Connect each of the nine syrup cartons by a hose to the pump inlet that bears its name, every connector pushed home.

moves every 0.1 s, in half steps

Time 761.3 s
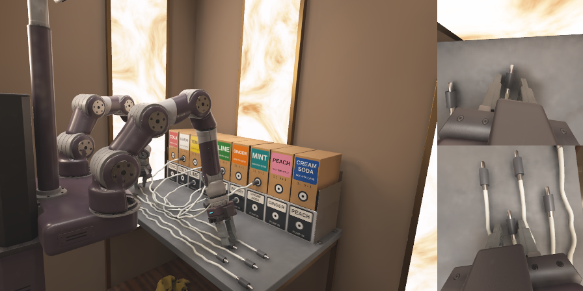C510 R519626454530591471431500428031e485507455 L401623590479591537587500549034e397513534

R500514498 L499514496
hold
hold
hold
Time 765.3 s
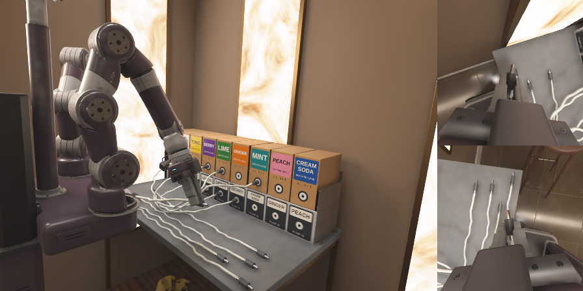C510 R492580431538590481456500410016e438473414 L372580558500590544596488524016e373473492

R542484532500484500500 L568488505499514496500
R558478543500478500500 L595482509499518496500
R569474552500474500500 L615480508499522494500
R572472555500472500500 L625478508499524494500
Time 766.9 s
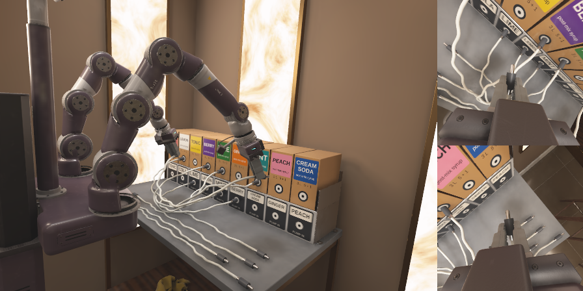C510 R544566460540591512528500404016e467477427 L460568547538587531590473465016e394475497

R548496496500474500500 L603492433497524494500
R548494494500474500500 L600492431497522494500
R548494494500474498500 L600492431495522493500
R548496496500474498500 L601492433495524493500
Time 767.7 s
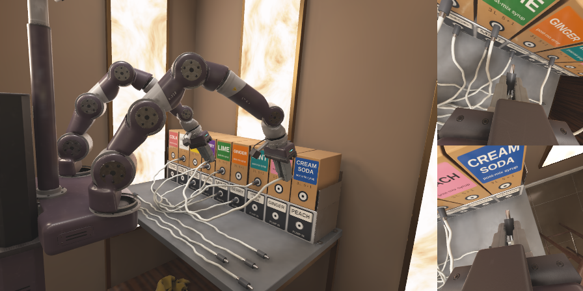C510 R565566459533591526561500421016e484486426 L502567520551585514573466441016e415484495

R528524508500486498500 L592540465495518495500
R520536511500492498500 L585560476495516493500
R514542514502494500500 L572578480492512491500
R512544514500494500500 L561588478490508487500
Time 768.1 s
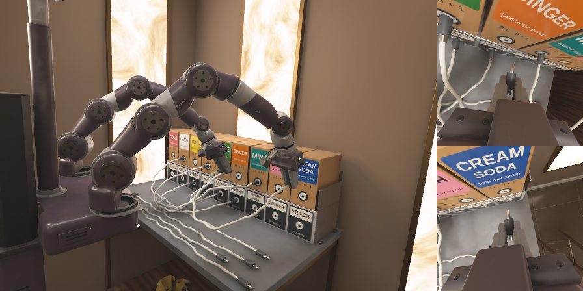C510 R570574461531591528567500426016e491491427 L520578514554584504565461434016e430496497

R512540514 L550596474487504484500
R510536513500496498500 L540598471485500482500
R510530511 L536598472483498484500
R508528509 L536592472485500484500
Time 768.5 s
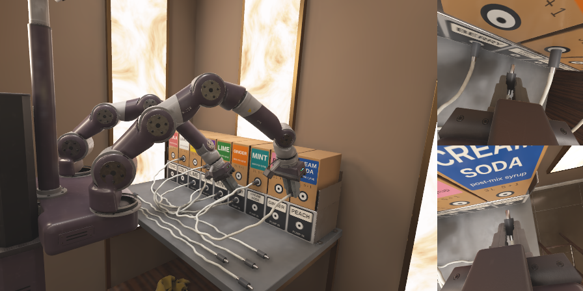C510 R573582464531591529569500428016e495497429 L530599509562578495560448438016e439513499

R506526509 L540578471488500488500
R506524509 L540558473492500491500
R503516506 L533534478497500494500
R501510504 L522516486
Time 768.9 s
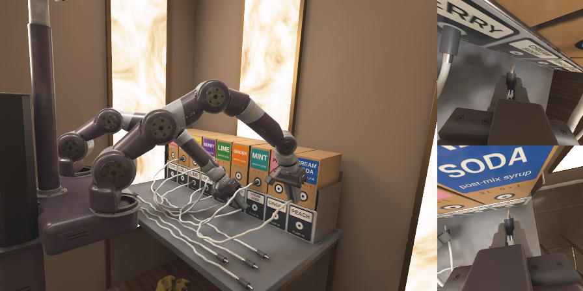C510 R575588465530591529569500428016e498501431 L538612503567574490556442441016e444529497

L509504492
L502500498500500498500
hold
hold
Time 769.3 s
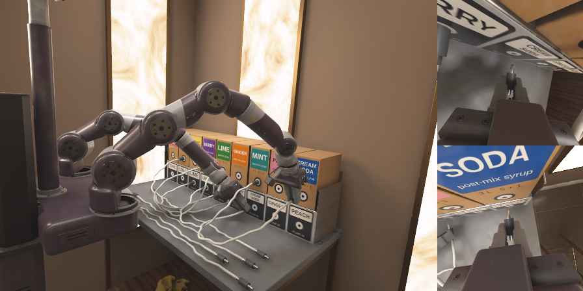C510 R575588465531591529569500428016e498501431 L540613503568573490555441441016e445530497

hold
hold
L496496499
R494496499
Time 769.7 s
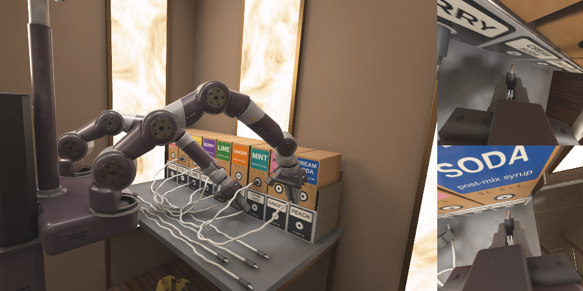C510 R575588465531591529569500428016e499501431 L540613502568573490555441441016e445530497

hold
L496498501
hold
hold
R506496509 L503500506
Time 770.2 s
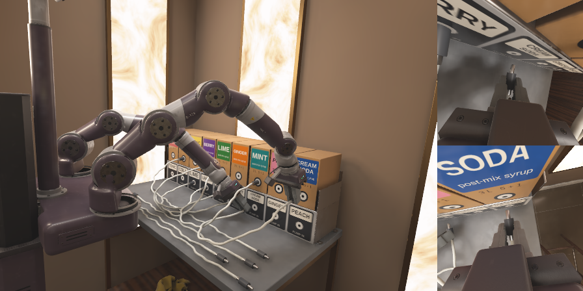C510 R575588465531591529569500428016e498501431 L540613503568573490555441441016e445530497

R515494516 L510502511
R515496518 L510502513
R510498513 L508500511
R503496506
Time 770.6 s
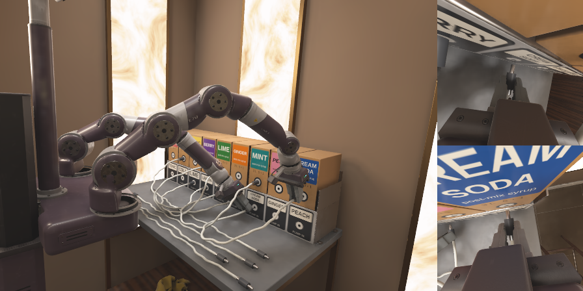C510 R578588469530591529569500428016e500504432 L542613505567573490555441441016e447532498

hold
L496496501
R498498500
hold
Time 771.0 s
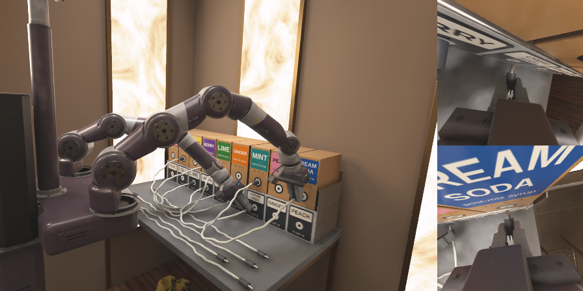C510 R578588469531591529569500428016e500504433 L542613505568573490555441441016e447532498

hold
hold
R498496500 L500498500
R500496502 L503498504
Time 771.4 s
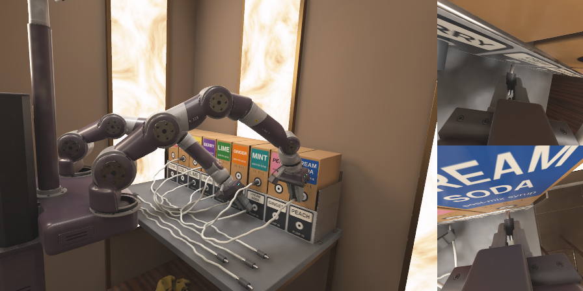C510 R579588469531591529569500428016e500504433 L543613505568573490555441441016e447532499

R505496507 L508500509
R508496511 L510498513
R510498515 L512498514
R513498516 L515496516
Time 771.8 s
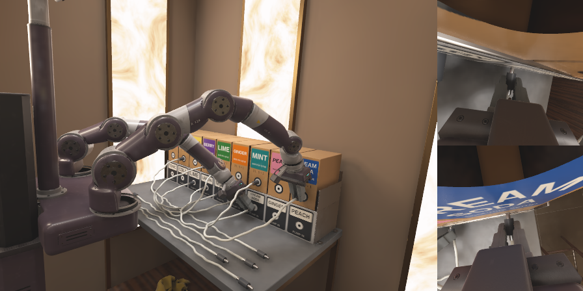C510 R581588471530591529569500428016e502506434 L545614507567574490556441441016e448535500

R519496519 L519496519
R522496525 L524496522
R522496525 L524496524
R524496524 L526496524
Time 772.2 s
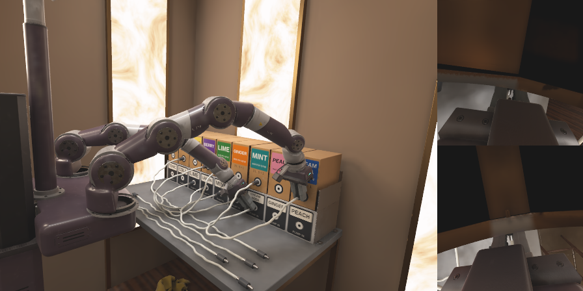C510 R582588473529592528569500428016e504511436 L547613509566575489556442441016e450539502

R522496521 L522496521
R519496519
hold
hold
hold
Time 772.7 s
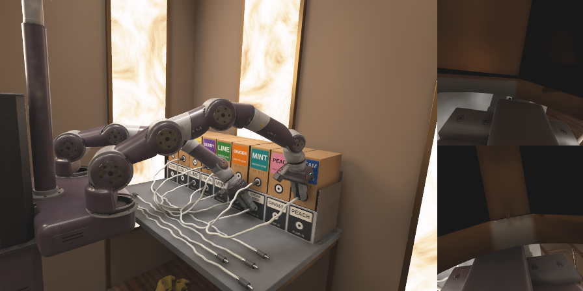C510 R583588473528592528569500428016e505513436 L547613509565575488556442441016e450540502

hold
hold
R514496514 L517496516
R508496509 L512496510
R500496502 L505496503
